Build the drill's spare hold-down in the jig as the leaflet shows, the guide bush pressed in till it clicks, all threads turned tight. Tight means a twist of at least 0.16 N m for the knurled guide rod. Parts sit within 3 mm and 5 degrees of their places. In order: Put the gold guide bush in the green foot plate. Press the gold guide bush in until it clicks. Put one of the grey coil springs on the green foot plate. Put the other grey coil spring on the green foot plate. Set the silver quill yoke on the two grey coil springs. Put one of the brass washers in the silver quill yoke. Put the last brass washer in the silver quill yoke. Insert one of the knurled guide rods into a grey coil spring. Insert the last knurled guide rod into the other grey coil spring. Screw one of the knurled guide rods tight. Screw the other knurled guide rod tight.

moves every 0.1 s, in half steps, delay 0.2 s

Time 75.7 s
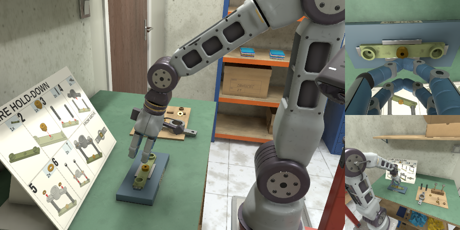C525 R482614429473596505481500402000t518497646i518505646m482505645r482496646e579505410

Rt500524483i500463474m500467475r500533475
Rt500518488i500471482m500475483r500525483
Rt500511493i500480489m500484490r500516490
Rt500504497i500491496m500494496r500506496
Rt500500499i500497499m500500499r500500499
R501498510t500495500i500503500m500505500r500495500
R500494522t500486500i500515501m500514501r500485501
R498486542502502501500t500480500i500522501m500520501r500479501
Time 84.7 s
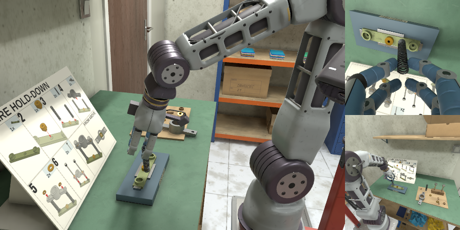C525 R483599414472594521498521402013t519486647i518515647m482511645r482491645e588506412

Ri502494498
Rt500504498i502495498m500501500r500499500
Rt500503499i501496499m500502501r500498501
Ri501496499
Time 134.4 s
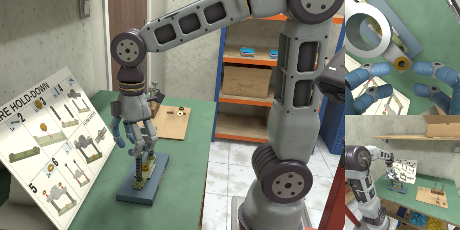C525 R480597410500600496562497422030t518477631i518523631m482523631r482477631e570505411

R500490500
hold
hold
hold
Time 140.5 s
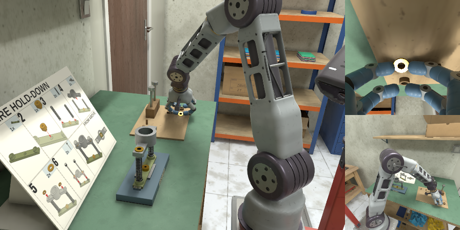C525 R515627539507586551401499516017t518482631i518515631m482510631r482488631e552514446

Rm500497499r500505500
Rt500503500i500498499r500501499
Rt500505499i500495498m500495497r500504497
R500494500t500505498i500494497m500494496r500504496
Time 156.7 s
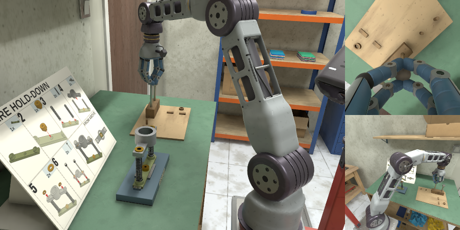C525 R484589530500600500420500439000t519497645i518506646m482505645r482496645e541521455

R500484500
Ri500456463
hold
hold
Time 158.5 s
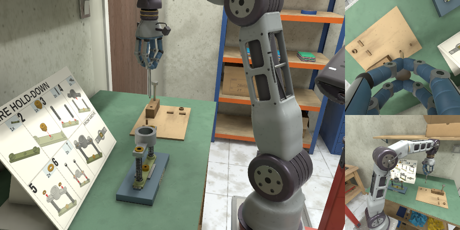C525 R484568501500600500436500423000t519497645i518506646m482505645r482496645e550512437

R500466382497470501500
R498468381497468501500
R498470381497470501500
R498472378498470499500
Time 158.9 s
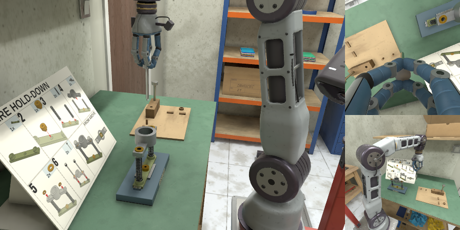C525 R484560478500600500453500412000t519497645i518506646m482505645r482496645e559507423

R499474379498470499500
R499476379497470501500
R498478378497472501500
R498482378498472499500
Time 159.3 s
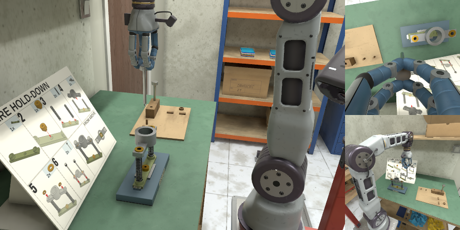C525 R484555453500600500473500404000t519497645i518506646m482505645r482496645e567506415

R498488378498474499500
R498496381497476501500
R499510391497482501500
R498522410497486501500
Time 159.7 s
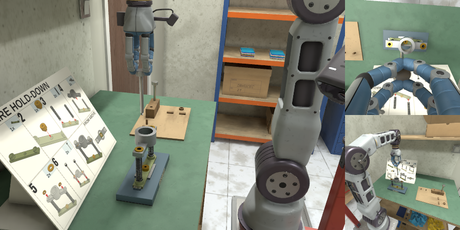C525 R484552429500600500492500400000t519497645i518506646m482505645r482496645e574505411

R498530446497490501500
R498534477
R498526496
R498516499
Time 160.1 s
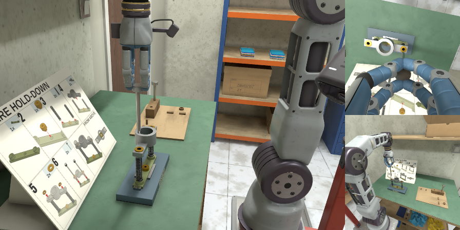C525 R484557413500600499501499400000t519497645i518506646m482505645r482496645e577505411

R499508502
hold
hold
R500498500
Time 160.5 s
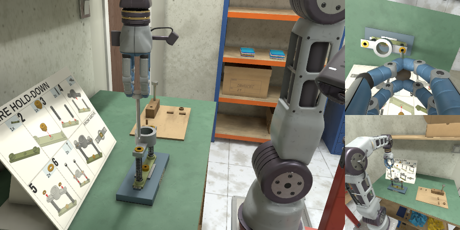C525 R483560413500600499501499400000t519497645i518506646m482505645r482496645e577505411

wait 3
R501508498
R504516498
R504522498
R503524499499500502500
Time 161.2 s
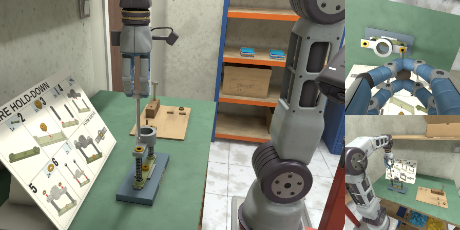C525 R483560413500600499501499400000t519497645i518506646m482505645r482496645e577505411

R500522500
R500516500
R500514500
R500512500
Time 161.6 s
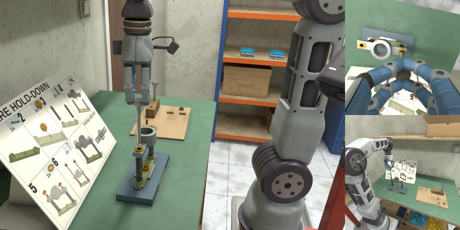C525 R484565413499600498501498400000t519497645i518506646m482505645r482496645e578505411

R500510500
R500510500
R500508500
R500508500
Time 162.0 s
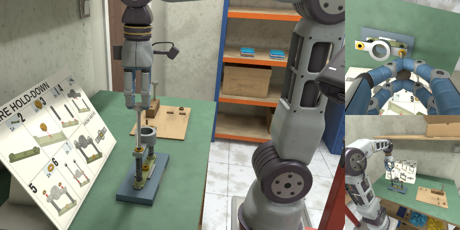C525 R484568413499600498501498400000t519497645i518506646m482505645r482496645e578505411

R500506500
R502506501
R502504501
R500502500
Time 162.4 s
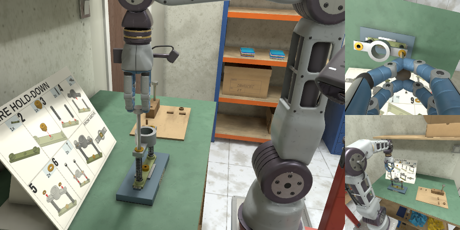C525 R484569413499600498501498400000t519497645i518506646m482505645r482496645e578505411

hold
hold
hold
R500504500
R500510500
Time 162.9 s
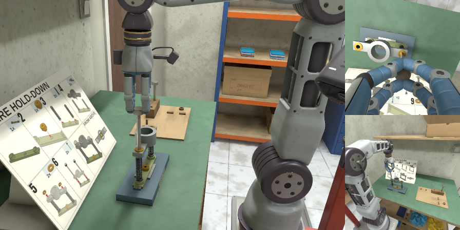C525 R484570413499600498501498400000t519497645i518506646m482505645r482496645e578505411

R500520500
R500526500
R502534501
R502540501
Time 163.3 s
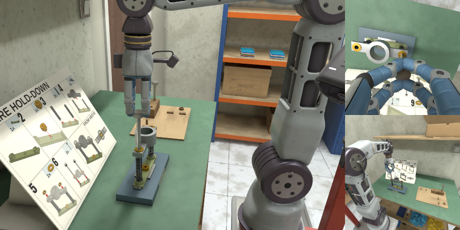C525 R484573413499600498501498400000t519497645i518506646m482505645r482496645e578505411

R500546500
R500548500
R501544498
R501538498
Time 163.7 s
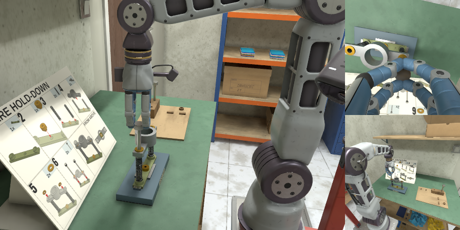C525 R484581413499600498501498400000t519497645i518506646m482505645r482496645e578505411

R500530500
R502524501
R500514500
R500510500
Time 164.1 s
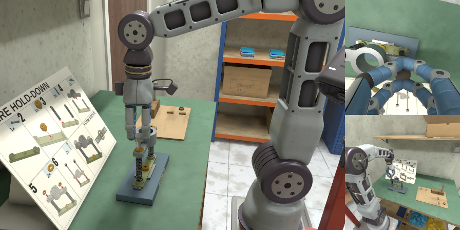C525 R484589413499600498501498400000t519497645i518506646m482505645r482496645e576505411

hold
hold
hold
hold
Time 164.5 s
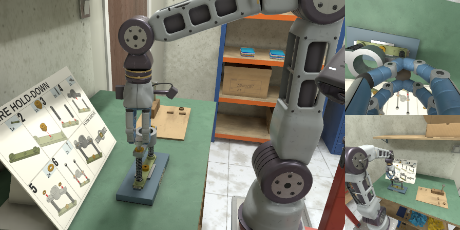C525 R484591413499600498501498400000t519497645i518506646m482505645r482496645e576505411

hold
R500502500502500501500
R500506500
R500508500501500503500
R500510500
R501510498
R500510500
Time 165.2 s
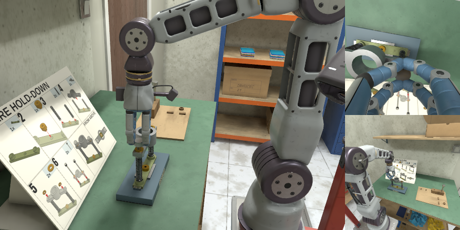C525 R484592413498600499501499400000t519497645i518506646m482505645r482496645e576505411

R500506500
R500504500
hold
hold
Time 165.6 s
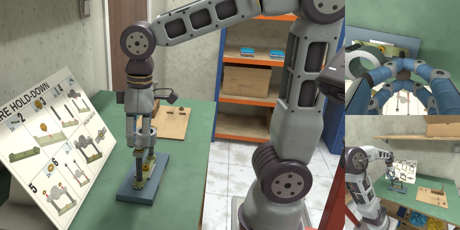C525 R484594413498600499501499400000t519497645i518506646m482505645r482496645e576505411

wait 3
R500502500500546500500
R500502500502592501500
R500502500502616501500
R501502498502620501500
R500502500500620500500
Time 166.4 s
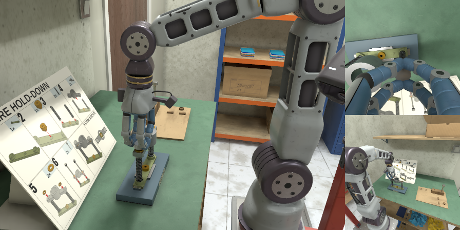C525 R484594413497600500463499407000t519497645i518506646m482505645r482496645e576505411

R500502500500620500500
R500502500502620501500
R500502500502620501500
R500502500502618501500
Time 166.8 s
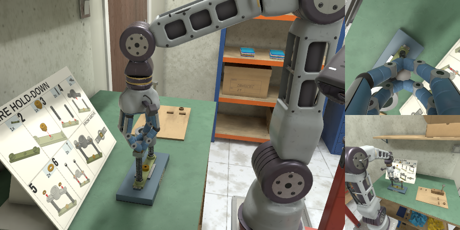C525 R484594413498600502406499465000t519497645i518506646m482505645r482496645e575505411

R500502500500618500500
R500502500502620501500
R500502500502620501500
R500502500502620501500
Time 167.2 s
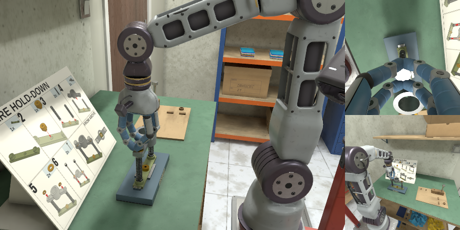C525 R484594413500600503411499545000t519497645i518506646m482505645r482496645e574505411

R499502502500620500500
R499502502500620500500
R499502502500618500500
R501502503502618501500
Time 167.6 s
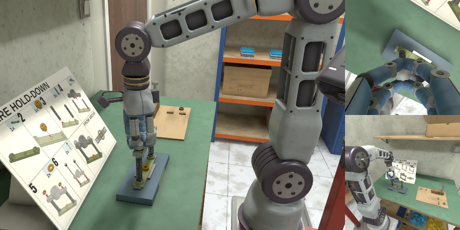C525 R484594413502600502473499596000t519497645i518506646m482505645r482496645e573505411

R501502503501620498500
R502502501501620498500
R499502502500620500500
R502502501502618501500
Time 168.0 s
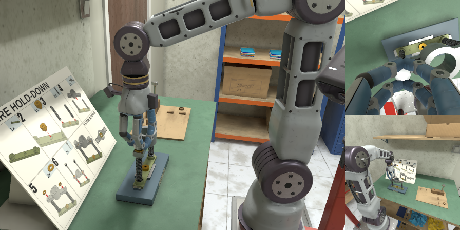C525 R484594413503600500552499585000t519497645i518506646m482505645r482496645e572505411

R502502501502612501500
R502502501500574500500
hold
hold
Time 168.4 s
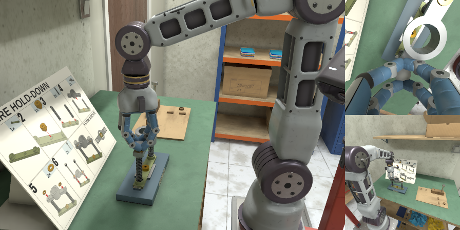C525 R484594413502600498597499523000t519497645i518506646m482505645r482496645e573505411

hold
Rt499527480i500459468m500461469r500538469
Rt499513491i500477485m500478486r500521486
R500502500500500500500t499494500i500501498m500502499r500497499
Rt499487502i500511501m500512502r500487502
Rm500512502
Rt500490502i500511503r500489503
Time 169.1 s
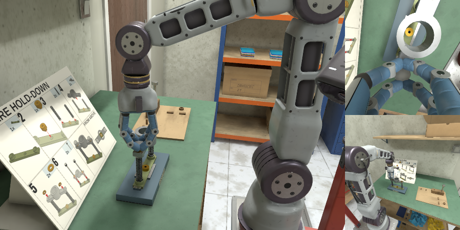C525 R484594413502600497598499517000t519495645i518506645m482505645r482494645e573505411

Rt500496500i500505501r500495501
Rt500499500
R500494500r500500499
R500482500t500501500r500501500
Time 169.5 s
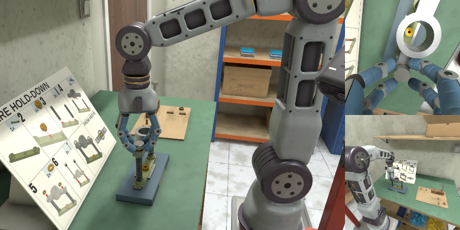C525 R484594413502600497598499517019t518482647i518517647m482517647r482483647e573505411

R500472500
R499470502
R500478500
R500488500
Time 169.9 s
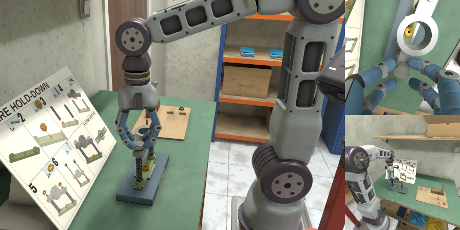C525 R484591413502600497598499517018t518483647i518517647m482517647r482483647e574505411

hold
hold
hold
R499498512500494500500t500497500i500503500m500503500r500497500
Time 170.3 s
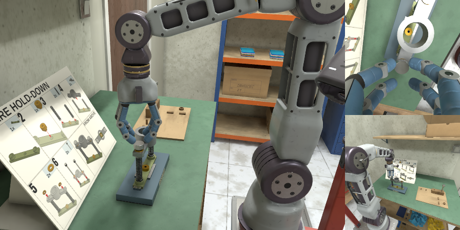C525 R484588413502600497598499518018t518483647i518517647m482517647r482483647e575505411

R499492526502488501500t500493500i500506500m500506500r500493500
R501486549502474504500t500490500i500509500m500509500r500490500
R502480572503460507500t500493500
R505476597507442512500
R505472614512428518500
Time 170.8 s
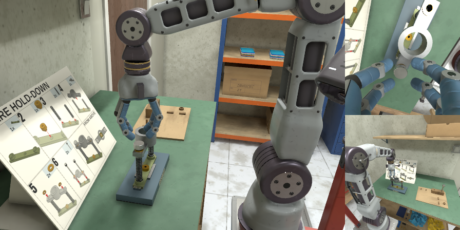C525 R484587418501600498597500526030t518477647i518522647m482522647r482478647e575505411

R506474617519420522500
R505480614526416522500
R506484610531416518500
R506486605534418513500
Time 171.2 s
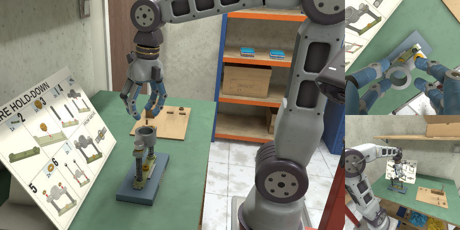C525 R484582439489599503574506567037t518473647i518527647m482527647r482473647e580505409

R504488602534418503500
R502488600532418492500
R500492601529418486500
R502492600528418483500
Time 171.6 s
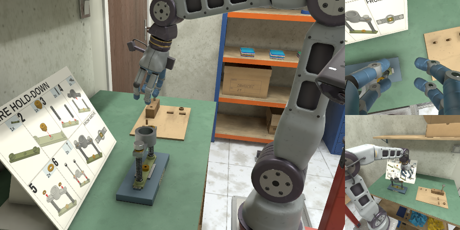C525 R485578461475596514526493596038t518473647i518527647m482527647r482473647e582506407

R502494600527418482500
R502496598526418479500
R501498599524416478500
R501498599524416478500
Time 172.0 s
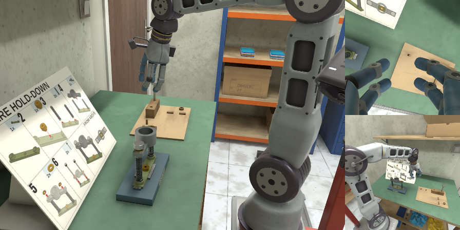C525 R485577481476595518469475592038t518473647i518527647m482527647r482473647e574505412

R501498602518418476500
R503500603513418473500
R501504609506416470500
R500506611497416469500
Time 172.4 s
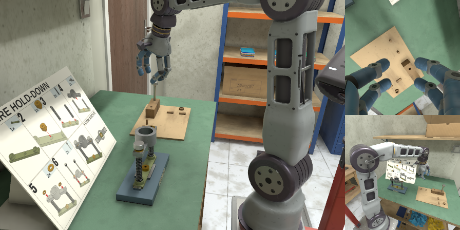C525 R486576504481596520417473548038t518473647i518527647m482527647r482473647e561507426

R499512620491416470500
R501518624487416472500
R501526624487420479500
R501536614488428485500
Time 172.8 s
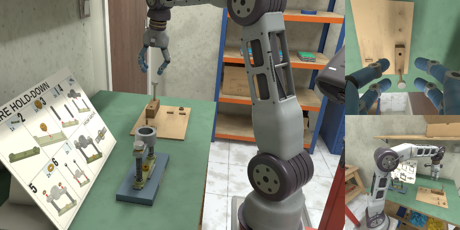C525 R486577527492599509400493493038t518473647i518527647m482527647r482473647e546517450

R501540585493444493500
R500542550496462495500
R500530522
R500520507501494498500
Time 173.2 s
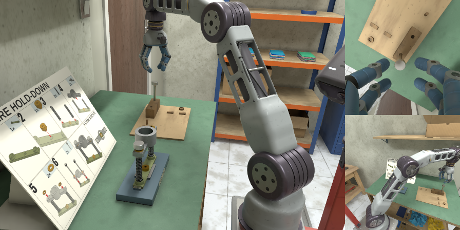C525 R487584546499600500412500453038t518473647i518527647m482527647r482473647e539529467

R502508501
hold
hold
hold
